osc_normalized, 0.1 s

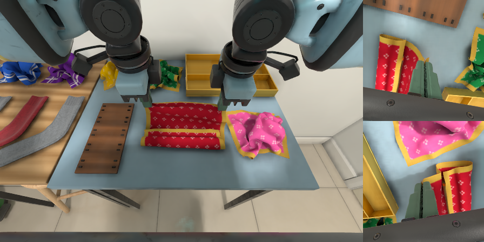R 502 -103 77, 11 0 -99, -99 2 -11, 2. L 505 86 86, 12 -1 -99, 99 1 12, 2. Base. Head 0 54. Camera 244 0 366, 58 0 -81, 0 -100 0

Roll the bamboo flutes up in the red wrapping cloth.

[-0.046, 0.002, 0.012, -0.005, -0.020, 0.000, 1.00, -0.048, 0.001, 0.011, -0.003, -0.020, 0.000, 0.98, 0.000, 0.000, 0.000, 0.000, 0.000]
